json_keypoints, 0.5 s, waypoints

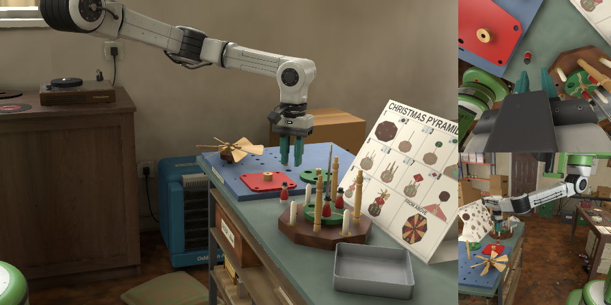R 837 126 127, 0 0 -100, 91 -42 0, 26. Base. Camera 752 -1243 571, -5 95 -30, 100 6 1
{"arm": {"points": [837.1, 125.8, 246.7, 816.4, 136.0, 126.6, 858.4, 116.4, 126.7]}, "base": [0.0, 0.0, 0.000]}

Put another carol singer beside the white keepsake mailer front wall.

{"arm": {"points": [904.0, 44.5, 337.1, 890.7, 63.3, 217.1, 918.1, 25.9, 217.1]}, "base": [0.1, 0.1, 0.000]}
